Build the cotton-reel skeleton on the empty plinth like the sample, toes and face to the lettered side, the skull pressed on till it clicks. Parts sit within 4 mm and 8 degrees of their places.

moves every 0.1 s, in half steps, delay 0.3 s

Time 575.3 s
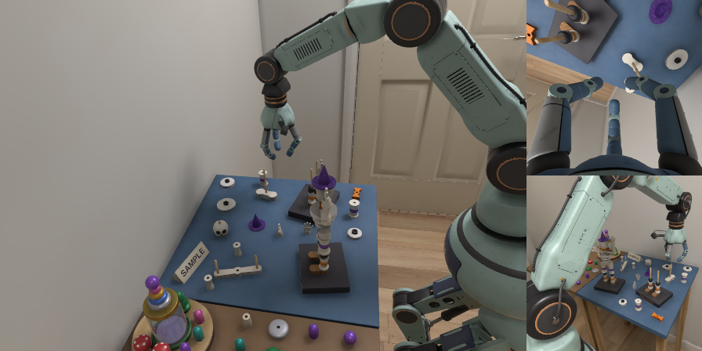C536 R496648485501600500406501535038t500473647i523514647m477514647e565552446

R461552538502506502500
R473536525
R485522515500502502500
R492510506
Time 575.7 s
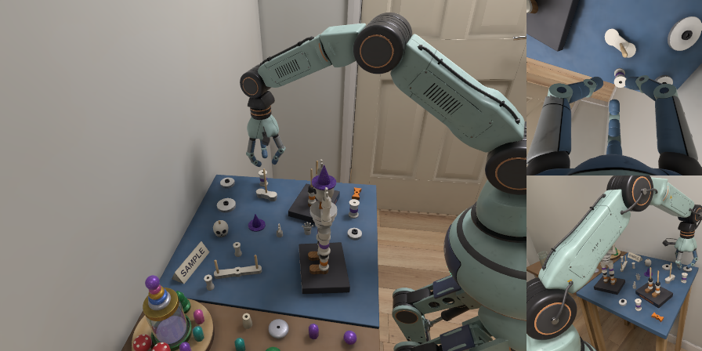C536 R486661496501600500409501540038t500473647i523514647m477514647e555567454

hold
R500500500
hold
hold
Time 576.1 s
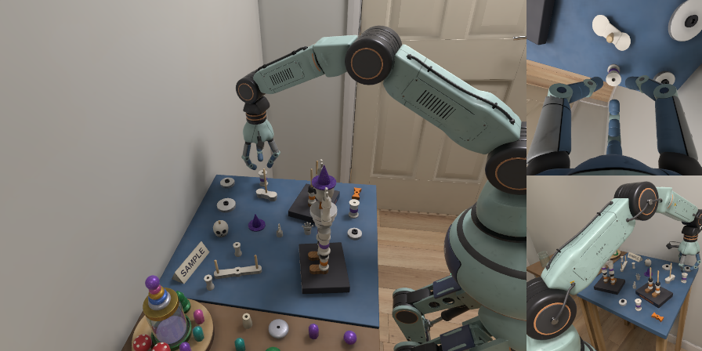C536 R484664498501600500409501541038t500473647i523514647m477514647e553571456

R500516500
R502530500
R502542500
R500546500
R500538500
